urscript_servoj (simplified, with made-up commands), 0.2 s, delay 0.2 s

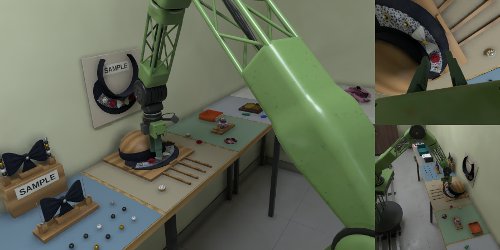R joints -2 42 109 0 29 95, 816 33 56, 0 0 -100, -100 4 0, 37. Torso joints 616. Base. Camera -49 427 558, 78 -49 -38, -54 -84 -4
servoj([-0.0434, 0.7308, 1.9105, -0.0033, 0.5002, 1.6588])
rq_move(163)
set_torso([0.616])
set_base([0.000, 0.000, 0.0000])

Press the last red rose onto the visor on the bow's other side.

servoj([0.0816, 0.7413, 1.8690, -0.0046, 0.5313, 1.3519])
set_base([0.000, 0.000, -0.0003])
